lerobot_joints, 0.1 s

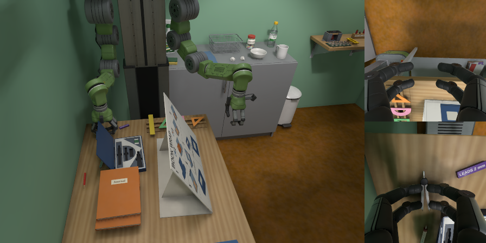R joints 6 -30 47 91 128 138 29, 379 -228 873, 0 0 -100, -4 100 0, 6, tips 18 -12 131, 18 10 131, -18 14 131, -18 -14 131. L joints 27 -14 68 55 126 140 -81, 451 388 942, 0 -1 -100, 100 0 0, 42, tips 18 29 131, 18 -29 131, -18 -29 131, -18 29 130. Torso joints 776. Base. Camera 1358 -29 1703, -77 14 -63, 16 99 2
{"right_j1.pos": 5.9, "right_j2.pos": -30.3, "right_j3.pos": 46.7, "right_j4.pos": 91.3, "right_j5.pos": 127.7, "right_j6.pos": 137.7, "right_j7.pos": 29.5, "right_grip.pos": 5, "right_thumb_x.pos": 18.5, "right_thumb_y.pos": -11.8, "right_thumb_z.pos": 130.6, "right_index_x.pos": 18.4, "right_index_y.pos": 10.3, "right_index_z.pos": 131.0, "right_middle_x.pos": -18.4, "right_middle_y.pos": 13.9, "right_middle_z.pos": 130.7, "right_ring_x.pos": -18.4, "right_ring_y.pos": -14.1, "right_ring_z.pos": 131.1, "left_j1.pos": 27.4, "left_j2.pos": -14.2, "left_j3.pos": 67.8, "left_j4.pos": 55.5, "left_j5.pos": 126.3, "left_j6.pos": 140.2, "left_j7.pos": -81.5, "left_grip.pos": 33, "left_thumb_x.pos": 18.4, "left_thumb_y.pos": 29.3, "left_thumb_z.pos": 131.1, "left_index_x.pos": 18.4, "left_index_y.pos": -28.8, "left_index_z.pos": 130.8, "left_middle_x.pos": -18.4, "left_middle_y.pos": -28.7, "left_middle_z.pos": 130.8, "left_ring_x.pos": -18.4, "left_ring_y.pos": 29.2, "left_ring_z.pos": 130.4, "t1.pos": 776.1, "forward.pos": 0.0, "left.pos": 0.0, "turn_left.pos": 0.0}

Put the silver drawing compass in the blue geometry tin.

{"right_j1.pos": 0.1, "right_j2.pos": -33.7, "right_j3.pos": 48.9, "right_j4.pos": 94.5, "right_j5.pos": 124.8, "right_j6.pos": 141.7, "right_j7.pos": 32.2, "right_grip.pos": 0, "right_thumb_x.pos": 18.5, "right_thumb_y.pos": -6.3, "right_thumb_z.pos": 127.3, "right_index_x.pos": 18.4, "right_index_y.pos": -0.7, "right_index_z.pos": 124.3, "right_middle_x.pos": -18.4, "right_middle_y.pos": 3.0, "right_middle_z.pos": 124.5, "right_ring_x.pos": -18.4, "right_ring_y.pos": -2.6, "right_ring_z.pos": 124.9, "left_j1.pos": 27.5, "left_j2.pos": -14.3, "left_j3.pos": 67.8, "left_j4.pos": 55.5, "left_j5.pos": 126.3, "left_j6.pos": 140.2, "left_j7.pos": -81.5, "left_grip.pos": 34, "left_thumb_x.pos": 18.4, "left_thumb_y.pos": 29.3, "left_thumb_z.pos": 131.1, "left_index_x.pos": 18.4, "left_index_y.pos": -29.0, "left_index_z.pos": 130.9, "left_middle_x.pos": -18.4, "left_middle_y.pos": -28.9, "left_middle_z.pos": 130.9, "left_ring_x.pos": -18.4, "left_ring_y.pos": 28.9, "left_ring_z.pos": 131.1, "t1.pos": 776.1, "forward.pos": 0.0, "left.pos": -0.1, "turn_left.pos": 0.0}
